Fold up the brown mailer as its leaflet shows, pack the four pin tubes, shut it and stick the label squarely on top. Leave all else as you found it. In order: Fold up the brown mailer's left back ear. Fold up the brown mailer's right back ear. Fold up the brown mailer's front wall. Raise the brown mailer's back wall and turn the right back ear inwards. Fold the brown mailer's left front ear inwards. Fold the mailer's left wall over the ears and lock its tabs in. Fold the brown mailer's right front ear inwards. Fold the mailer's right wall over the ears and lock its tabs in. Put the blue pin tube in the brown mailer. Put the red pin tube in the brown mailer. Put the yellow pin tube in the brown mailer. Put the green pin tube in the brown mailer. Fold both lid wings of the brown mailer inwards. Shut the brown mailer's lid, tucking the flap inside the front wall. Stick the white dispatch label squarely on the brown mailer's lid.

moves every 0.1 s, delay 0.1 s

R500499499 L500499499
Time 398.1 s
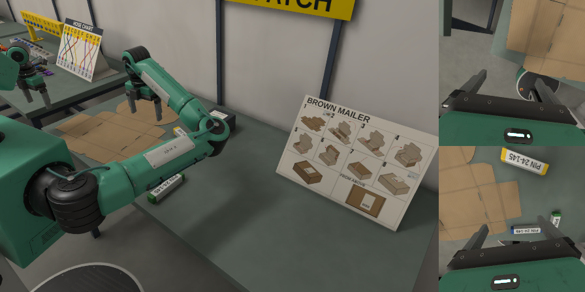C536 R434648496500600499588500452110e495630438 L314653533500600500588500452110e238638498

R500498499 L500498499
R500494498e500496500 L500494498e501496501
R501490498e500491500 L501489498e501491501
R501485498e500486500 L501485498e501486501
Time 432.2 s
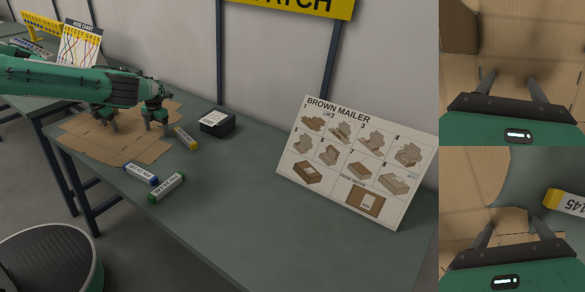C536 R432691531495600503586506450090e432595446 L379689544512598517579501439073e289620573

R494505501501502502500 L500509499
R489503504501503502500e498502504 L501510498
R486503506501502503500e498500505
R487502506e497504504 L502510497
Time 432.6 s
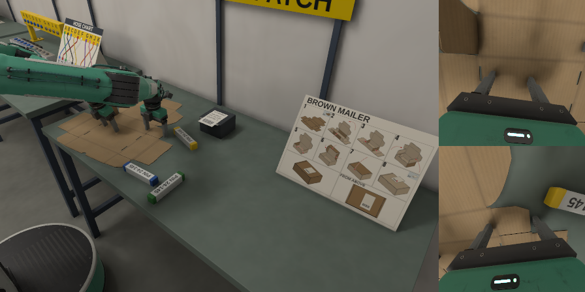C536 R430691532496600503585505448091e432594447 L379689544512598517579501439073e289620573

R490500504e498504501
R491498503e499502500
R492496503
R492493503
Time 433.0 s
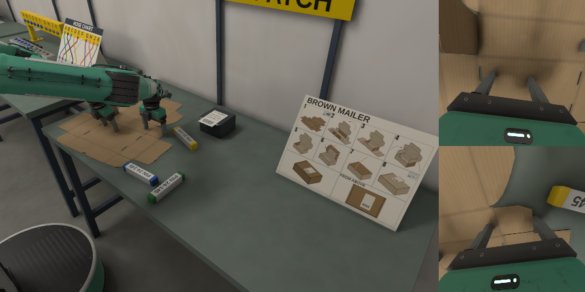C536 R430691532496600503585505447092e432594448 L379689544512598517579501439072e289620573

R491491503
R491489504
R490487504
R489485505502501504500
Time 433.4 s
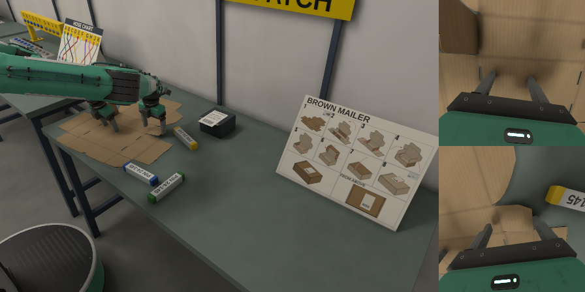C536 R429687533496600503585505448092e433592447 L379689544512598517579501439072e289620573

R488484505503501505500
R487483505503500506486 L501510498
R488485505502500507500
R487489505502499508475 L500510498
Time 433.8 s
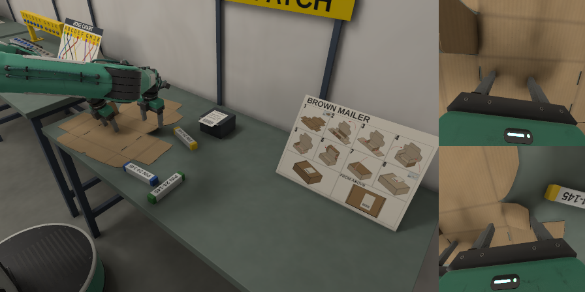C536 R428679534492600506584510447080e434589445 L379689544512598517579501439072e289620573

R491493503502499510500e501500499
R488498505503499514476e499507499 L500510499
R478504512506499521500e494521499 L499510499
R463512521510498526500e488535503
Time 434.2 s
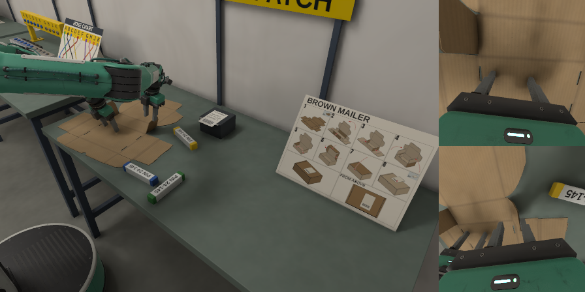C536 R426673535478597508582523448036e435588443 L379689544513598518579501439072e289620574

R460522524510499521500e485536508
R468520521508500513500e486527511
R477522514
R486521508
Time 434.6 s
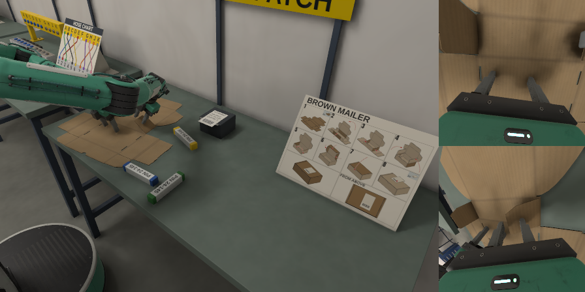C536 R411682544454587519574549454035e430600446 L379689544512598517579501439072e289620573

R493513504
R498501500500500499504
R506483494497501491500
R514467487494502482511
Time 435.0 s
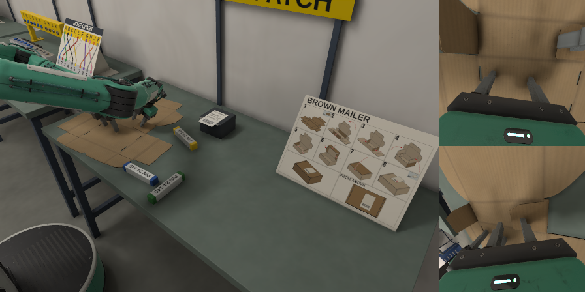C536 R409685545456588518575547453039e428604449 L379689544512598517579501439072e289620573

R515456484497503477500e521453487
R512459482501504478505e519456482 L498510498
R501475481499503485500 L494510493
R490491482495501493506 L491510487
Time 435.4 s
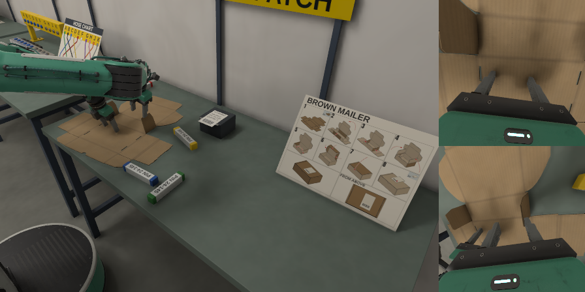C536 R414668538486597518583521448055e436586442 L379689544513598518579501439072e289620573

R484499483493500497500 L487510482
R483500482493499497505 L486509480
R483499481494499497500 L487502484e495503500
R482501483493498497505 L489493489498502500503e496497504
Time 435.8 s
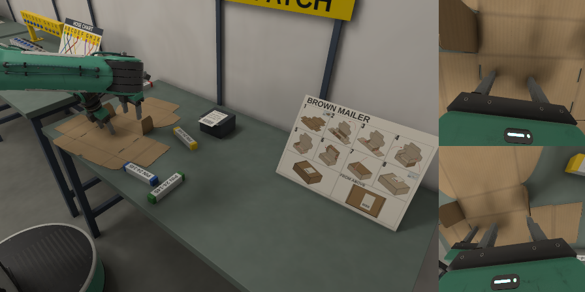C536 R408668530492599509584511447066e437582441 L375689539513597519579501438072e288622573

R475513487489494498500 L486485489500511502500e497491508
R469526491486490500500 L481479486502522504503e498485512
R474536495488491501500 L475478483503529505500e499482513
R483540497493495500500 L473478481504531506503e500481512
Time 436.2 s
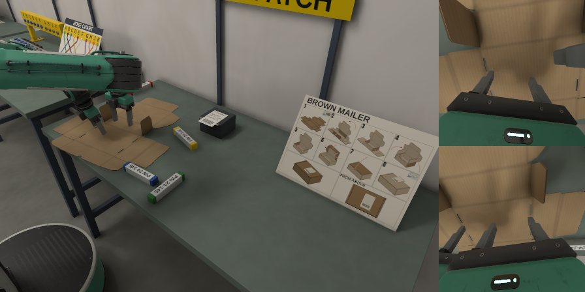C536 R397675525494599492589502455071e434584448 L369683533513598517563505422078e287618576

R491535497497498500500 L474483477504532506500e504483508
R496526498 L477488475504532506503
R499519499 L480493474505532506500
R499515499 L482497474505532506503
